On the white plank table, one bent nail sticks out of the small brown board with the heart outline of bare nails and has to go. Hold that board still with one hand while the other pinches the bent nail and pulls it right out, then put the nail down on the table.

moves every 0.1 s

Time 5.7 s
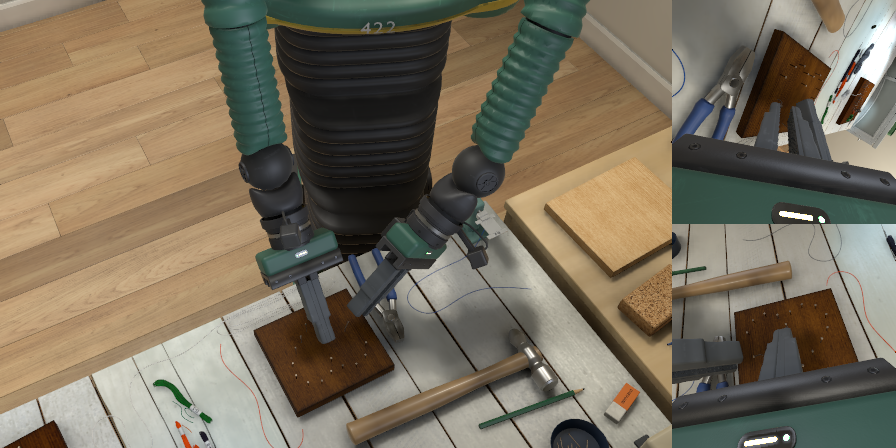C553 R497746384530573439410500456000e468625458 L507742394439568460450427453013e574634462

R499512502e505513495 L496508497
R499510502e502511496 L496505497
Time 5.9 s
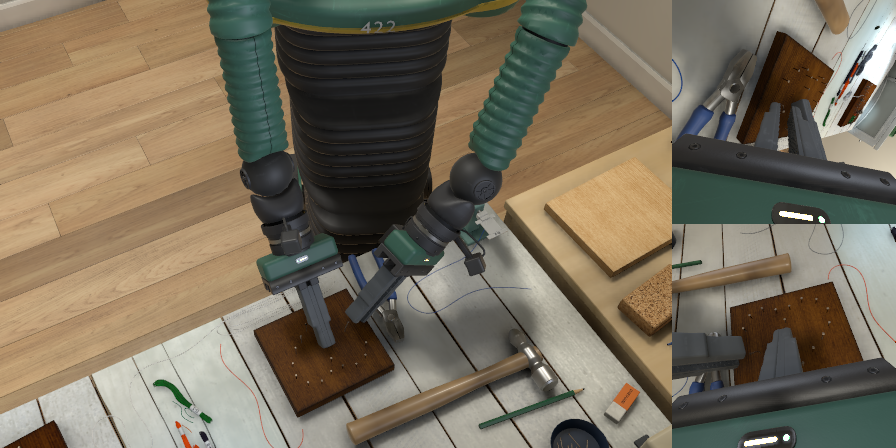C553 R497749384530573439410500456000e469627457 L507745393439568460450427453013e574636462

R499510502e501511496 L496504498
R499511502e501510496
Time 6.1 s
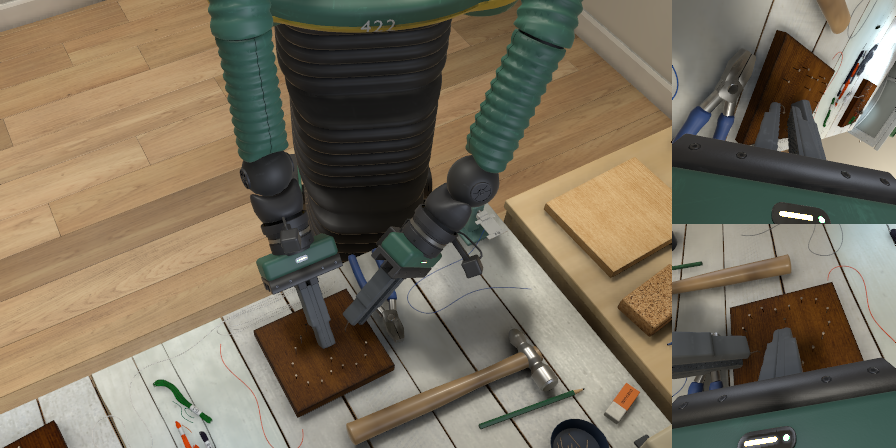C553 R497749384530572437410499456000e469628456 L506745393439568459450427453013e573637461

Re501508497
hold
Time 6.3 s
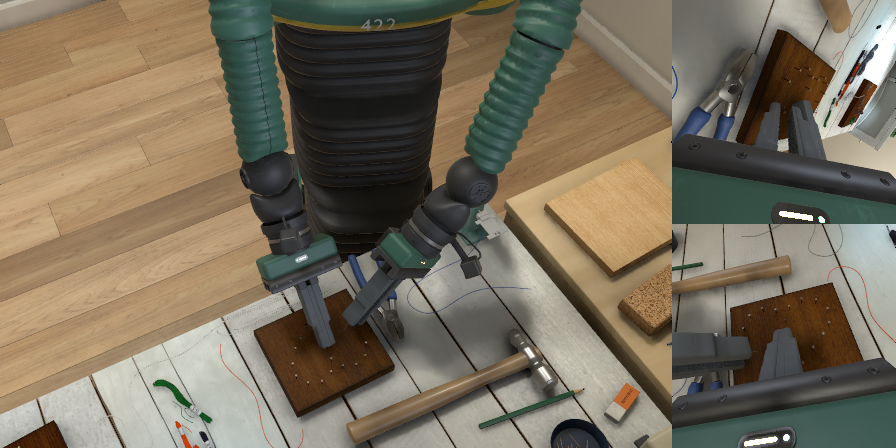C553 R497749384530572437410499456000e469628456 L506746392439568459450427453013e572638461

hold
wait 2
L500500498
